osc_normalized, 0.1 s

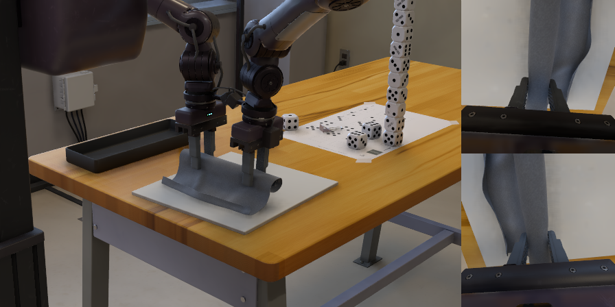R 457 -76 57, 0 6 -100, 100 0 0, 30. L 457 64 57, -1 -5 -100, -100 0 1, 30. Base. Camera -675 -971 625, 72 61 -34, 65 -76 1

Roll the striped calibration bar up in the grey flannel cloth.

[0.071, -0.004, 0.110, 0.000, 0.000, 0.000, 0.68, 0.068, 0.000, 0.112, 0.000, 0.000, 0.000, 0.66, 0.000, 0.000, 0.000]
